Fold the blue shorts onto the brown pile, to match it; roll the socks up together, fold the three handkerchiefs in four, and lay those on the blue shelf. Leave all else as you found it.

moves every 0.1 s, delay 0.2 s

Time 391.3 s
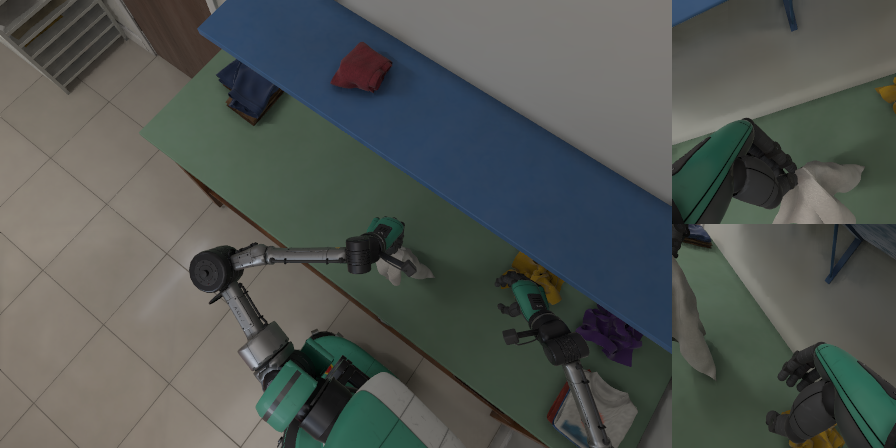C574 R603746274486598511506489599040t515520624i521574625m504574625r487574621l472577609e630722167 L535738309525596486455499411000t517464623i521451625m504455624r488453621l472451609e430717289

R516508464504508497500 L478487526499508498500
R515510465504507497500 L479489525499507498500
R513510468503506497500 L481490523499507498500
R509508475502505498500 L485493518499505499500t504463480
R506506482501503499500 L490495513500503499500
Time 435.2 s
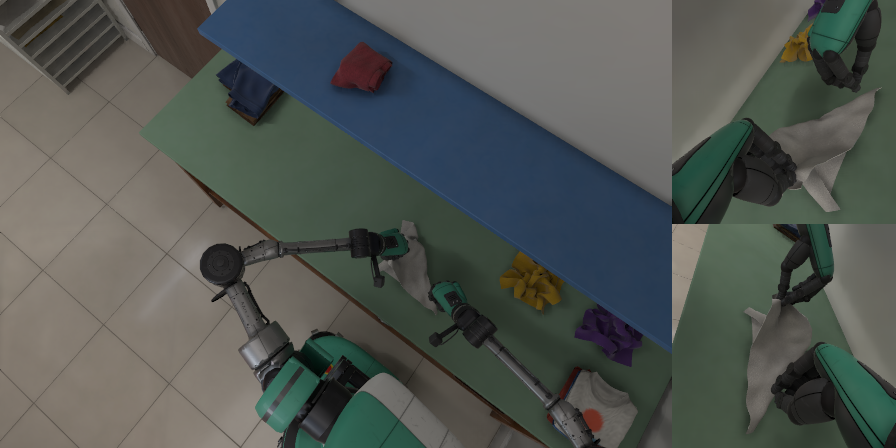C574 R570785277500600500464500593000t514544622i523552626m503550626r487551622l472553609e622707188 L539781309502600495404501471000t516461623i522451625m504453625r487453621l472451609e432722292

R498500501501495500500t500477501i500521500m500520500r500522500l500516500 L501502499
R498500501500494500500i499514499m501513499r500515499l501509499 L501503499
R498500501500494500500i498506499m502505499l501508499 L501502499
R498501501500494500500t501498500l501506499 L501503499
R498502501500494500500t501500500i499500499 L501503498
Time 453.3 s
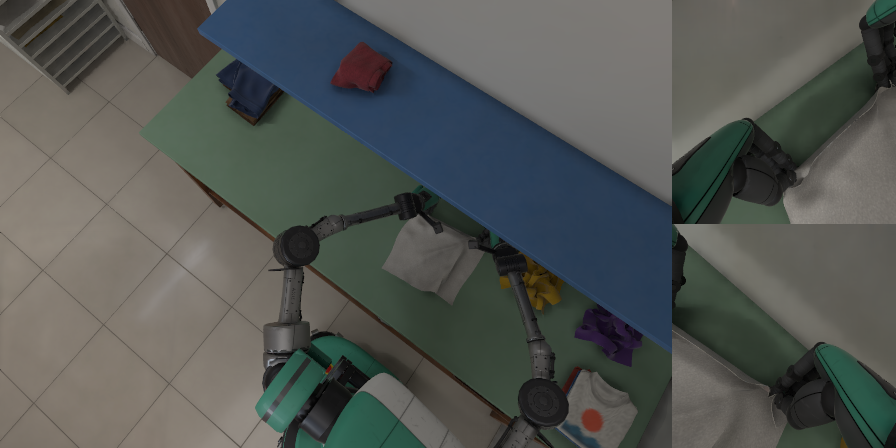C574 R612795323487599505541500591000t515543622i522550626m505542623r487547622l473549609e607726215 L571794347511599491431500428000t517460623i522451625m504453625r487453621l472451609e474723302

R503500501t500480503i500519501m499526503r500524501l499524500 L501500503t498517502i500479500m500476500r498473502l499477501
R504500501t501474504i499522500m499526504r500524500 L501500503t498523502i500478500m501479500r500480500l501480499
R503500501t501476503i499520499m501515501r501513499 L502500502t499522502i499480499m501484500r502492498l501490499
R503500501t500490500i499509499m501509499r501505499l502507499 L501500503t500509500i499491499m500492500r502496498l501494499
R503500501t500498500 L501500503t500502500i499498500
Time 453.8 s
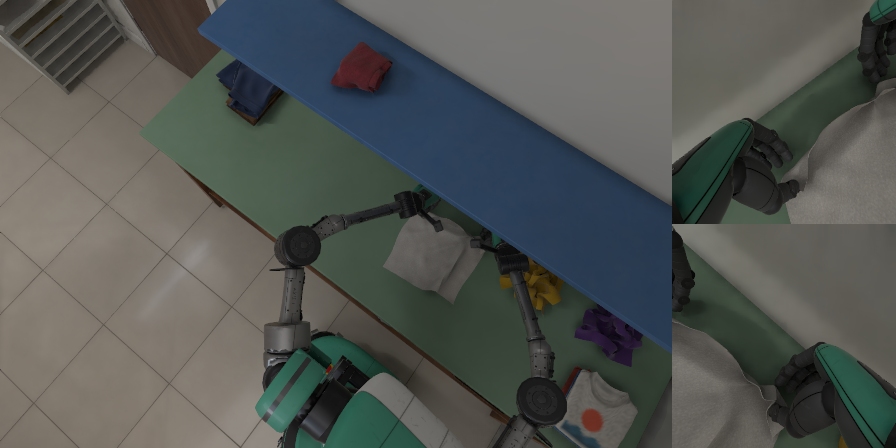C574 R614795323487599505541500591035t515521625i521572626m503570626r487574622l471573610e607727216 L571795349510599490431500428035t515479624i522428625m504430625r487428622l472427610e475723302

R503500501i500499500 L501500503
R503500501t500501500
L500500501
R501499500 L500500501
hold
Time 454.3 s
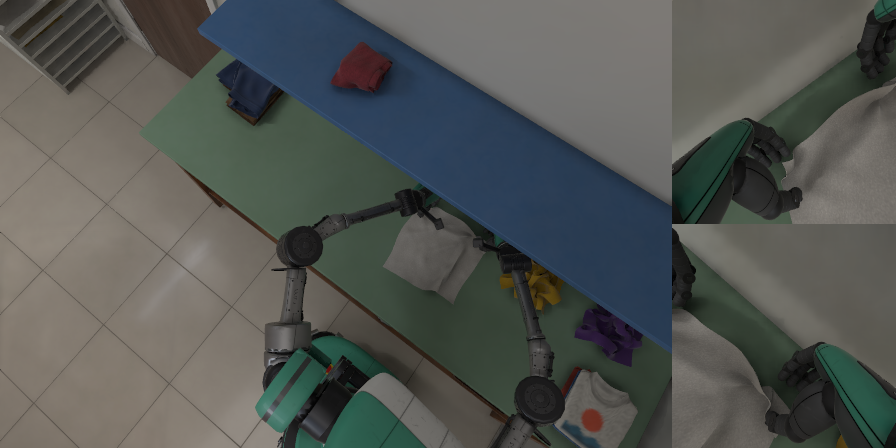C574 R616796324487599505541500591040t515519625i521574625m504574625r488575622l473577609e606728216 L572795350510599490431500428041t515481624i521426625m504425625r488425621l472424609e476724302

hold
R500500500
hold
R501499500 L500499501
R505496502500500499500 L502496506501500501500
R509492504499500498500 L504492511502499502500
R510485503499499498500 L504485512502498503500
R508478499499499497500 L501478509502498503500
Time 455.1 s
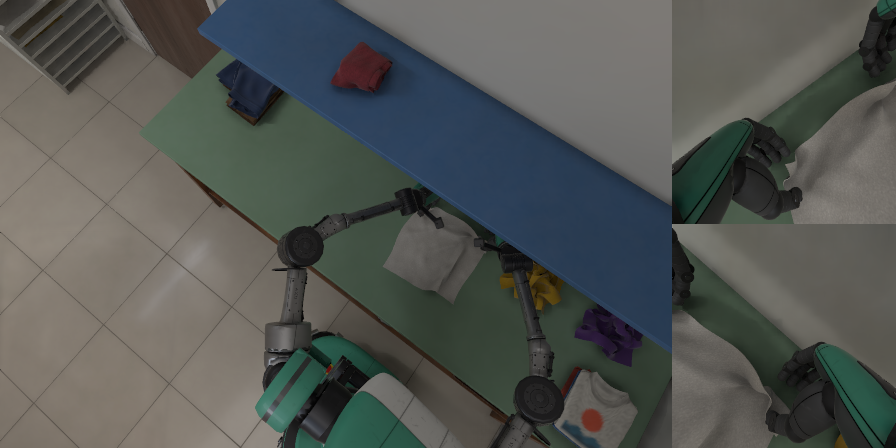C574 R617795324488599505541500591040t515520624i521574625m504574625r488575622l473577609e606729217 L572795351510599491431500428041t515481624i521426625m504425625r488425621l472424609e476724302

R503471493499500497500 L495472501502498502500e495482498
R496470488499500497500 L490471492502498502500
R491478485499500497500 L487478487502497502500
R489490484499500498500e509479488 L486490485502497502500
R487498483498501498500 L486498483502498503500
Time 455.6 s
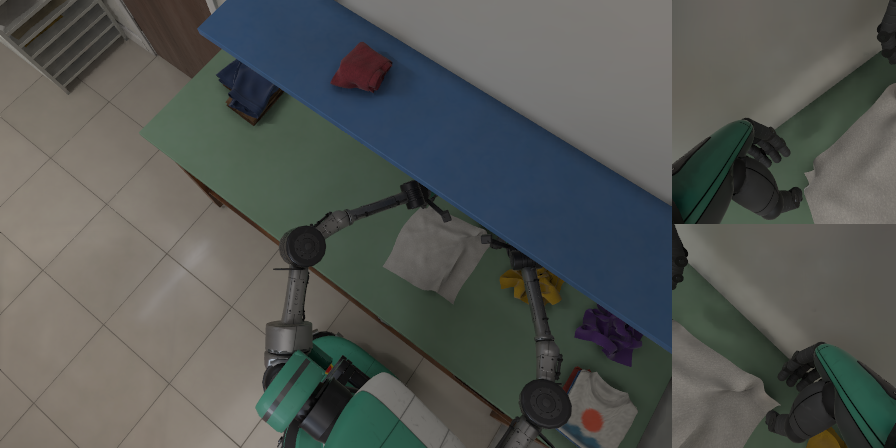C574 R619784323492600503541500591040t515520624i521574625m504574625r488575622l473577609e608722215 L571784354506600495433500425041t515481624i521426625m504425625r488425621l472424609e477718302

R486501482498501498500 L485501480501498503500
R484501479499500498500 L482501477501497502500e480490497
R483502477499500498500 L480502475501497502500
R483502478499500498500 L481502475501498502500
R485505480498501498500 L483504476501499502500e480507499
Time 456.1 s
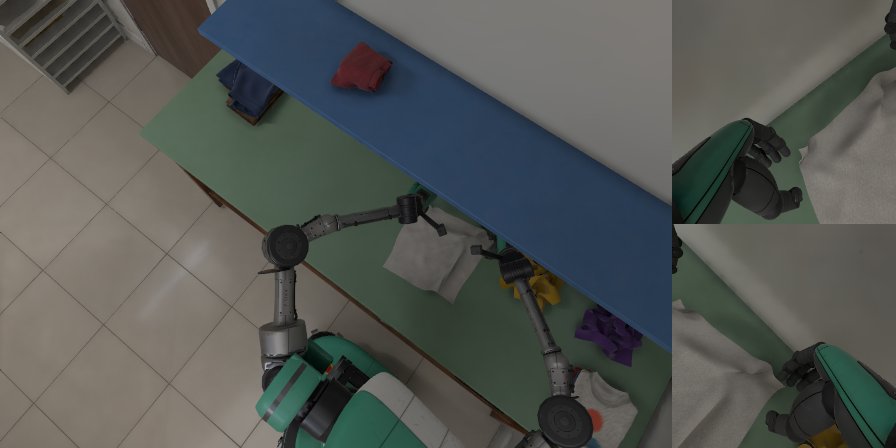C574 R613782314497600502542500591040t515520624i521574625m504574625r488575622l473577609e612713208 L563782345502600498437500422041t515481624i521426625m504425625r488425621l472424609e467713301

R488504485 L487504482
R491503488 L490504487500499501500
R495501493 L495501493
hold
hold
